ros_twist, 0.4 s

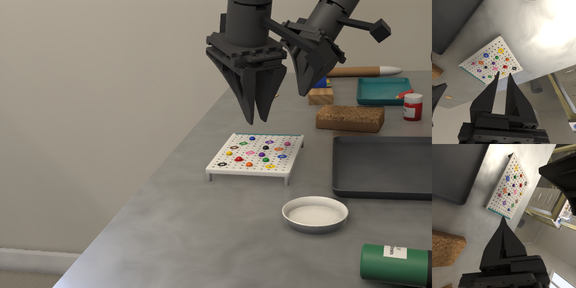R 332 -103 955, 50 43 -75, 49 58 66, 0. L 385 41 957, 17 -17 -97, 74 67 1, 19. Camera 267 710 1157, 24 -91 -33, -97 -23 -7

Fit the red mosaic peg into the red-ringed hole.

finished: true
